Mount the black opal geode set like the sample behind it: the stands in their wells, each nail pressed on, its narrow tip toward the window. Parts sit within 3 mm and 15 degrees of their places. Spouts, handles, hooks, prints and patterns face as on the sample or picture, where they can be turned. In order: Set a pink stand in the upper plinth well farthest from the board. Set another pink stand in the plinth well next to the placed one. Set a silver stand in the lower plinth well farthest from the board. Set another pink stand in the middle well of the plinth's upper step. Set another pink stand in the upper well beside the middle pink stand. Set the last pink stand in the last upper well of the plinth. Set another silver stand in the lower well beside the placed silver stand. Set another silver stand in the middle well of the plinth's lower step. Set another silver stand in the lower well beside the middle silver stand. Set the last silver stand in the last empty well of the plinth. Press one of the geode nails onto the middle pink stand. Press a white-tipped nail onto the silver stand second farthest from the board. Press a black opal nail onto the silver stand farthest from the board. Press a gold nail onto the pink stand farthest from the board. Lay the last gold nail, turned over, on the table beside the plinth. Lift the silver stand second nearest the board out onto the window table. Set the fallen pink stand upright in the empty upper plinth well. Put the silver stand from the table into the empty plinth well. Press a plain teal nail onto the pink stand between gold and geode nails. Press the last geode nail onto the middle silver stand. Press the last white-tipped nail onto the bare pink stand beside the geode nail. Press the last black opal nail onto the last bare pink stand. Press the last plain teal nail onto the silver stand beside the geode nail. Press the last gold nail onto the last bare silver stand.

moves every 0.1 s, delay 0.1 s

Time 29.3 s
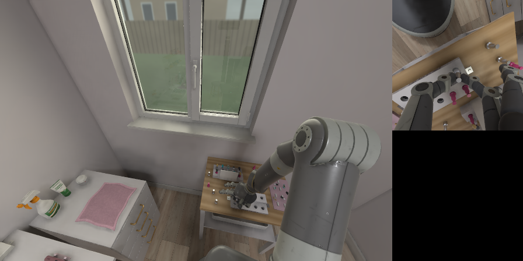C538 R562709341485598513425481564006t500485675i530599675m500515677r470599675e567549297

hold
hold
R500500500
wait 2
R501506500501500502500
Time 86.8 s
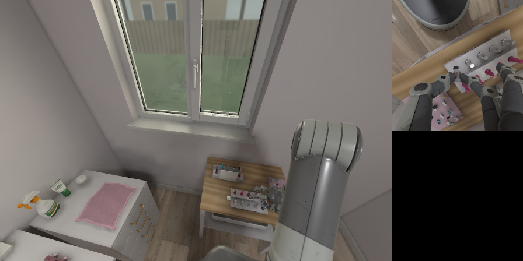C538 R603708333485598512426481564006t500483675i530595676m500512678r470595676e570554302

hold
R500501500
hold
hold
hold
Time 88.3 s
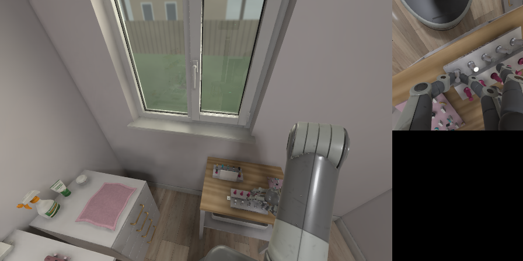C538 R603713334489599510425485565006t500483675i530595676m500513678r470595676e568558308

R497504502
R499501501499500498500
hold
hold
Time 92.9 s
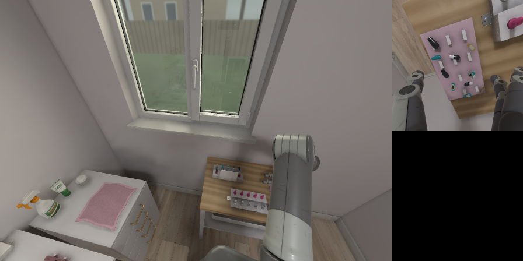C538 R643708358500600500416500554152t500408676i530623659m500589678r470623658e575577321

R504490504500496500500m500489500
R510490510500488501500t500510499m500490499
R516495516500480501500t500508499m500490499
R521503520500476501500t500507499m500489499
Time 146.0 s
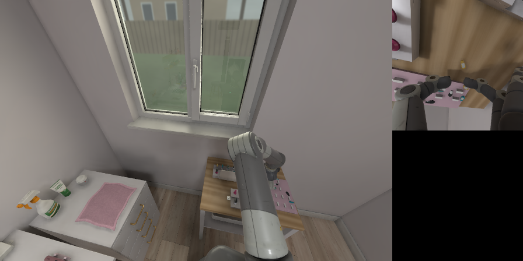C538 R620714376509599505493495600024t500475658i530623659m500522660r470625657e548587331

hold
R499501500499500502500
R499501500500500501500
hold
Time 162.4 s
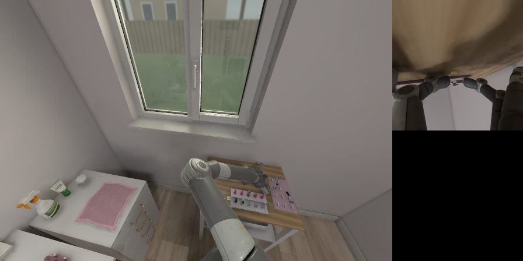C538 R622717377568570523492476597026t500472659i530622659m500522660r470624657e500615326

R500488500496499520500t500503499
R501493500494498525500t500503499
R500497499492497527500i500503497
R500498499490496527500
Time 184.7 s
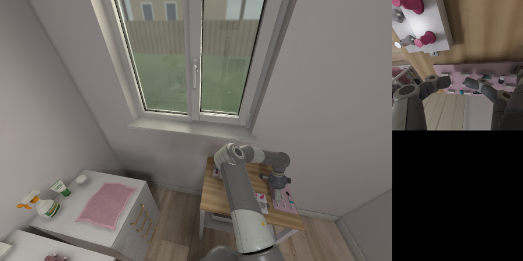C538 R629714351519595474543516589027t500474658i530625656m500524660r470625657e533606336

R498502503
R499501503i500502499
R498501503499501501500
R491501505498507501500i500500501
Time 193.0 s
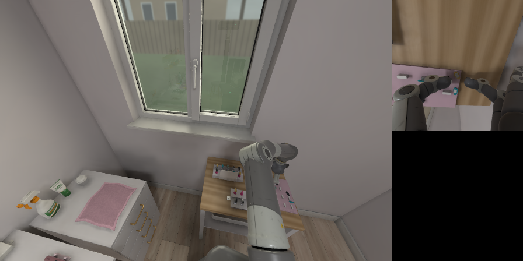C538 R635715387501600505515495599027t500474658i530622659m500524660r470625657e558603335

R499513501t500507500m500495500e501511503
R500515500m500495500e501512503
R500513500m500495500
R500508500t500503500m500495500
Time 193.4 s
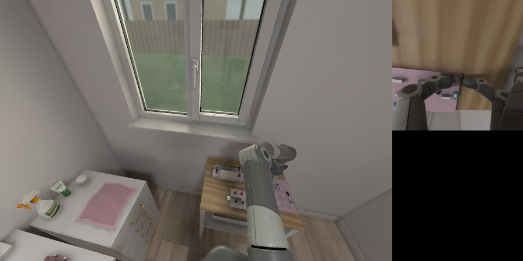C538 R634720387501600505515495599017t500480658i530624657m500520660r470625657e559608336

R500504500m500495500
R500502500t500503500m500495500
Rt500504500m500495500
Rm500495500
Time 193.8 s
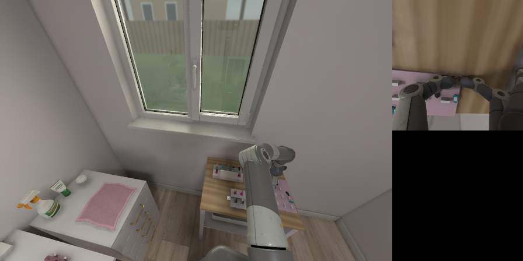C538 R634721387501600505515495599009t500481658i530625657m500514660r470625657e559608337

Rt500499500m500499500
Rt500500499i500498502m500497498r500498502
Rt500503498i500493506m500494497r500493506
hold
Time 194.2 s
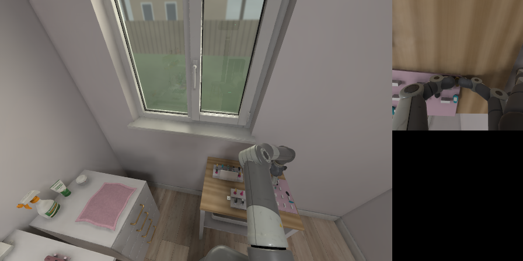C538 R634721387501600505515495599005t500483657i530623659m500511660r470623659e559608336

R500500500i500492506m500496498r500492506
R500499500i500492506m500496498r500492506
R500496500i500492506r500492506
R500488500i500492505r500492505
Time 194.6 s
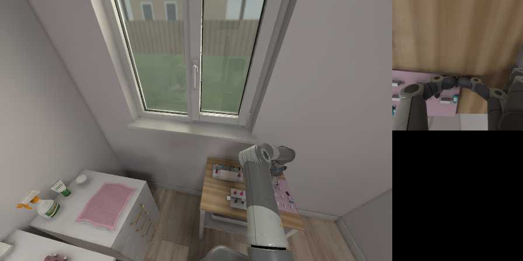C538 R634721387501600505515495599004t500484657i530613666m500510660r470613666e559608336

R500479499i500492505m500495497r500493505
R498466498500499500500i500492505r500495503
R494456495500498500500i500492504r500495503e488471494
R485460486499494500500i500494503r500498501e481467492
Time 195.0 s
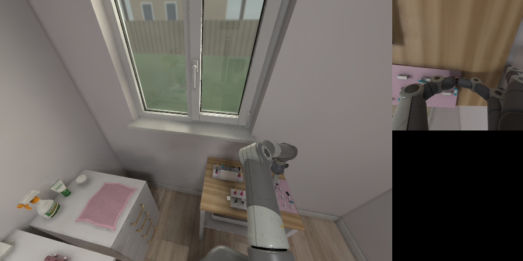C538 R634710386501600505514494599003t500484657i530605671m500510660r470606671e555598334

R475472477499490501500r500497501e476465489
R466486469499486501500e472465487
R461496464498484500500r500497501
R458500462498483500500r500497501
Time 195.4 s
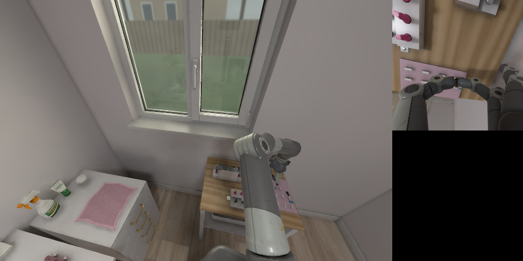C538 R620699373500600505494495600003t500484657i530600673m500510660r470602673e544582329

R458501462498482500500e474469481
R458501461498482500500e475472480
R458502462497483500500e477474479
R464505467498485500500e483479483
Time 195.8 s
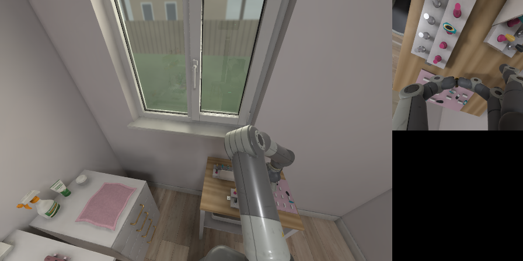C538 R604699359500600504471496596003t500484657i530600673m500510660r470600673e533569319

R472508474498488500500
R484509485498493500500
R493508495
R499505499
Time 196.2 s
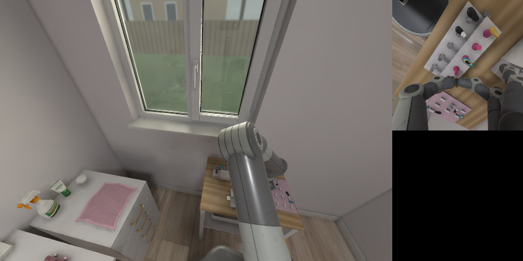C538 R594703350500600502457498590003t500484657i530600673m500510660r470600673e530566317

hold
R500500500
hold
hold
hold
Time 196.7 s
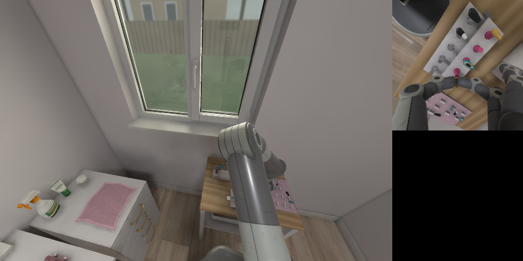C538 R593704349500600501457499590003t500484657i530600673m500510660r470600673e530566317

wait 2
R502505501
R504509502
R503510502
R501508501
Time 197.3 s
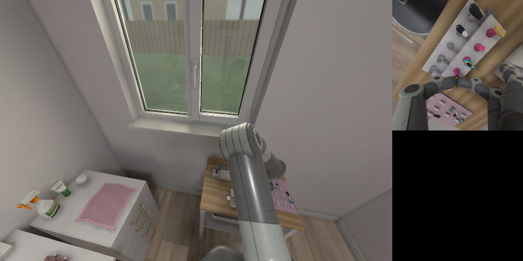C538 R594707350499600501457499590003t500484657i530600673m500510660r470600673e531568319

R500504500
R500501500
hold
R500500500
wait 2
Rt500501500m500497498
Rt500501500m500499500
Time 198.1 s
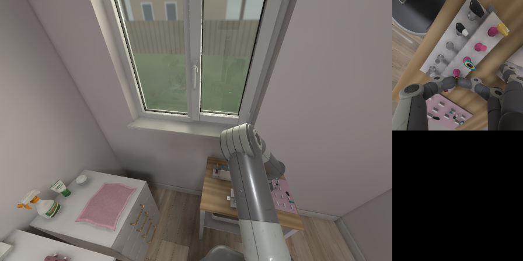C538 R594708350500600501457499590004t500484657i530600673m500510660r470600673e532569319

Rt500498500m500502500
Rt500497500m500503500
Rt500495500m500504500
Rt500497500i500507496m500506500r500507496
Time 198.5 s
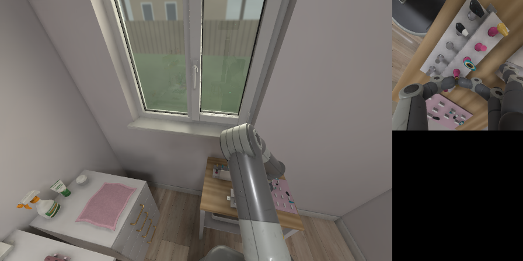C538 R594708350499600501457499590008t500481657i530600673m500513660r470600673e532569319

Ri500514492r500514492
Ri500519488r500515491
Rt500500501i500516489r500513491
Ri500511492r500511492
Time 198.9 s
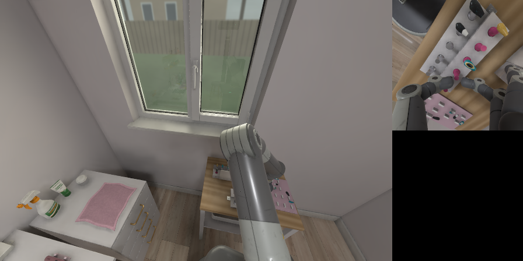C538 R594708350499600501457499590014t500480657i530615665m500517660r470613666e532569319

Ri500506495r500509493
Ri500503497
Ri500502498r500504497
hold
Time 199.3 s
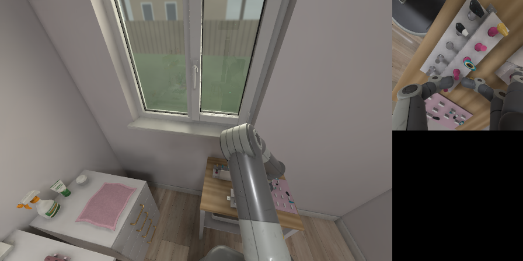C538 R594708350499600501457499590015t500480658i530621660m500518660r470623658e532569319

R500500500501500499500i500505496
R500500500502500497500
R499501499505500492500i500502498
R499501499508500485500
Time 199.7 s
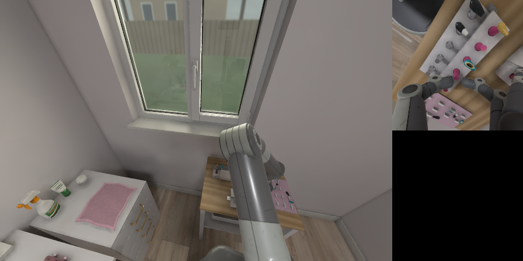C538 R594708350505600505457497590015t500480658i530625657m500518660r470625657e529567318

R498501499509500482500e472493486
R498501500509499483500
R500501500507500487500e498489490
R501500497504500490500
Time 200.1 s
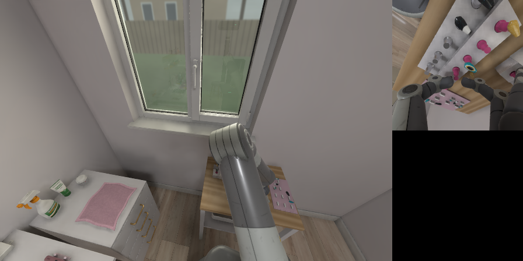C538 R595708351528594517457496590015t500480658i530625657m500518660r470625657e523563313

R499501497503500492500e485503498
R498501499503500492500
R499501499503500492500
R500500500504500492500
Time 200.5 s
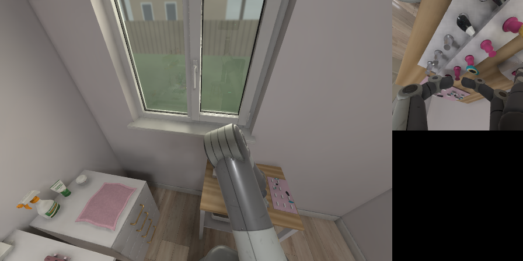C538 R595709350539590521456498590015t500480658i530625657m500518660r470625657e512568312

R500500500506500490500
R499501500507499487500
R499500501507499485500
R499500500507500485500e441566476
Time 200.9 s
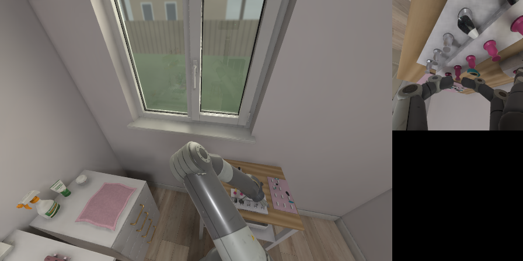C538 R595709350551581528455497589015t500480658i530625657m500518660r470625657e484592308

R500501500508500485500
R499502499508499484500
R499502499508499485500
R500501499507499486500
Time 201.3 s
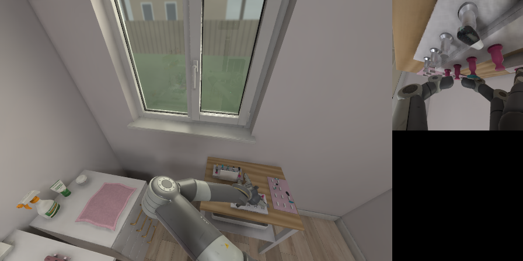C538 R595709350567564537454497589015t500480658i530625657m500518660r470625657e464621294

R500501499505499489500
Re493525483
hold
hold
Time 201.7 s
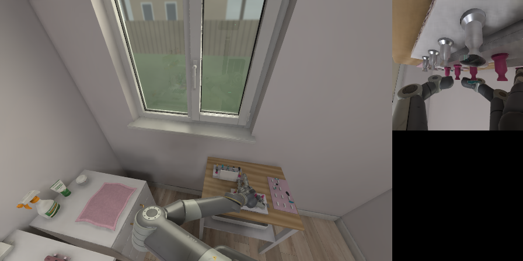C538 R595708350574553541453497588015t500480658i530625657m500518660r470625657e460634285

hold
R500500500t500505500m500495500
hold
Rt500505500m500495500e499503498
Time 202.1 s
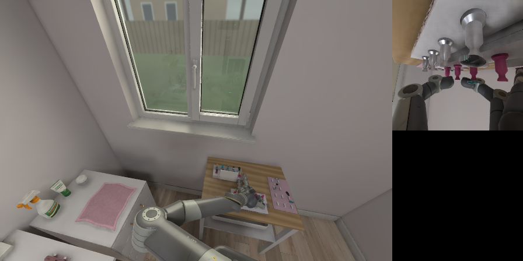C538 R595709350574553541453497588009t500482658i530625657m500515660r470625657e460634285

Rt500504500m500495500
Rt500499500m500499500
Rt500500499i500497502m500497498r500498501
Ri500494505r500496504
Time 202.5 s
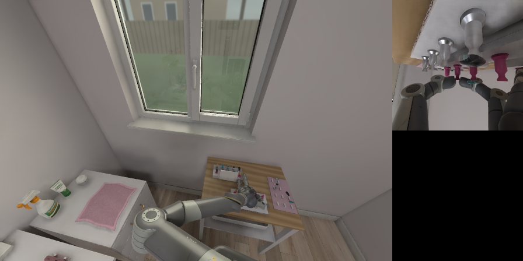C538 R595709350574553541453497588006t500483658i530623658m500512660r470623658e460635285

Rt500502498i500493506m500496498r500495504e499503498
Ri500493505m500497499r500492506
R500498500t500502499i500492506e498502497
R499497500499500502500r500493505e500496501
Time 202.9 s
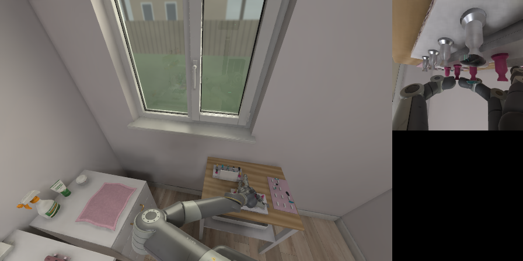C538 R595708350574553541453497588003t500484657i530615664m500511660r470616664e459636284

R499494499498500504500i500496503r500495504e501488505
R498491499497500506500r500496503
R497489499496500509500
R498487499496500510500t500502500i500499501
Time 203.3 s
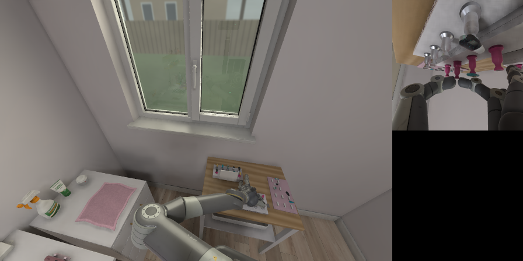C538 R593704349568563538453497588003t500484657i530611667m500511660r470611667e461625289

R500485499497500508500
R500486501497500510500
R500490503496500516500m500498499e531445527
R501494504495500522500m500498499e543446533
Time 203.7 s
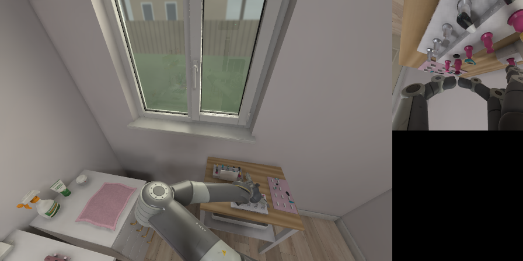C538 R593699350554577534454492588000t500486657i530611668m500509659r470611668e470603298

R501497504494500526500e556442536
R501498505494500528500t500504500i500514489m500497501r500514489e569439534
R502498505495501528500
R502499506496501528500t500504500m500498501
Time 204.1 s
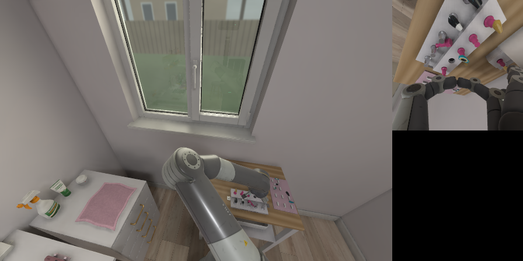C538 R592699352519594528460482590000t500488658i530622659m500508660r470622659e497579312

R501499508497502528500t500501499i500503497m500498499r500503497
R502499511497503528500t500502499i500497503m500496498r500496504
R502500508498502519500i500494505r500493506
R501500503499501508500i500492506r500492506
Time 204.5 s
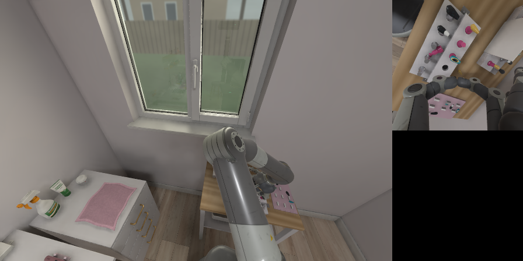C538 R592699355489596524469474591000t500488658i530620661m500508660r470619662e523571319

Ri500495504r500495504
Ri500494504r500495504
Ri500495504r500495504
R500500499500499500500t500501499m500498499r500495503
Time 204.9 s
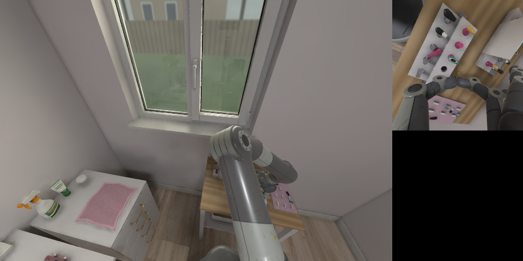C538 R592699355489596524470474592000t500488658i530613666m500508660r470613667e524571319

R499498498498494499500t500495500i500501499m500505500r500501499
R500497496496489498500t500485500i500508493m500516500r500509493
R501496494495482496500t500480500i500512490m500522500r500513490
R500495492494476495500e497495496
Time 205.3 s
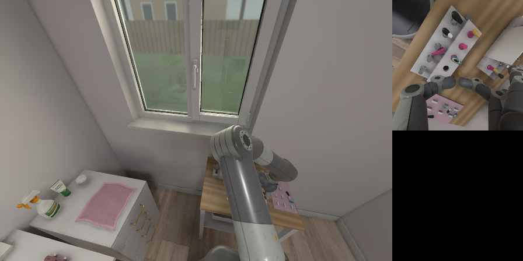C538 R592698353488598517454479586019t500477658i530618662m500520660r470619662e525570318

R499494491493474494500e493496495
R499494491493476493500r500502498e491496494
R499495493495481494500i500501499e492496495
R500497495497487496500e494497497
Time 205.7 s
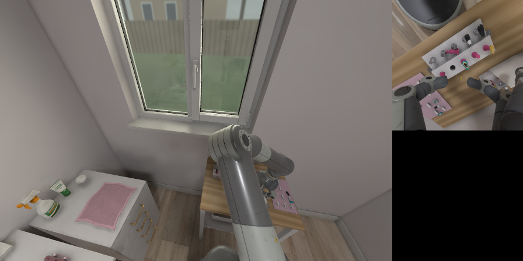C538 R592695349494600505424493564039t500467658i530624657m500530660r470624657e522568316

R500499497499494498500e497499498
hold
R500500500500500500500
hold
Rm500501501
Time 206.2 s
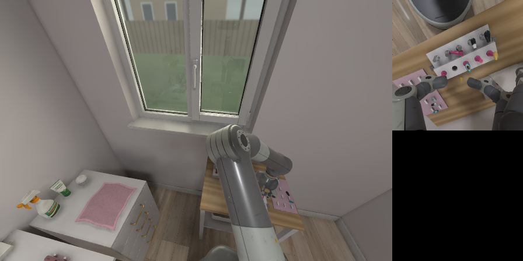C538 R592695348495600504421494561040t500467658i530624657m500530660r470624657e521567316

Rt500492509m500509508
Rt500476518m500528518
Rt500456520m500542518
Rt500453511m500545510
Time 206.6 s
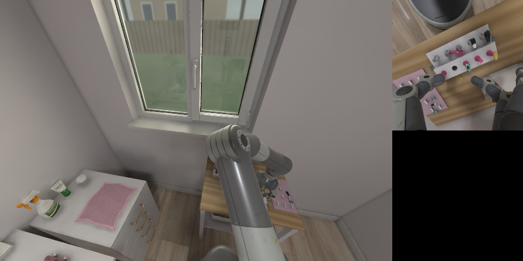C538 R592695348495600504421494562086t500447675i530624657m500556677r470625657e521567316

Rt500466503
Rt500478497m500519498
hold
Rt500494498
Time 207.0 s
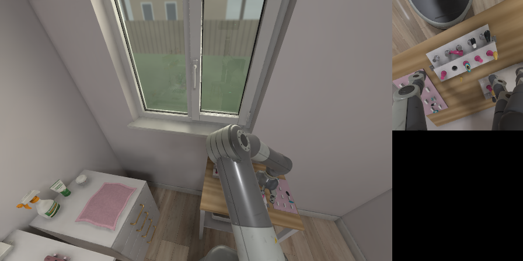C538 R592695348495600504421494562152t500410677i530624657m500589678r470625657e521567316

Rt500503499m500495500
R500499500500499500500t500511500m500488500
R500499499m500488500
R500500499500498500500t500510499m500490499
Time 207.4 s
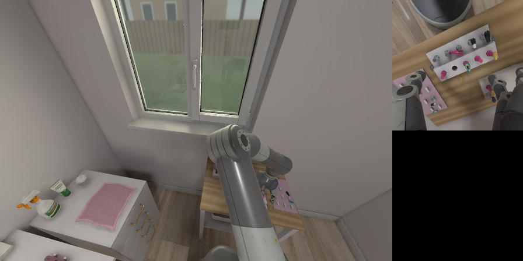C538 R592695348495600504421494561136t500418677i530624657m500578678r470625657e522567315

R500501498500496500500t500508499m500489499
R500500498500495500500t500507499m500489499
R500500497500494500500t500506500m500488500
R500500497500493500500t500507500m500487501
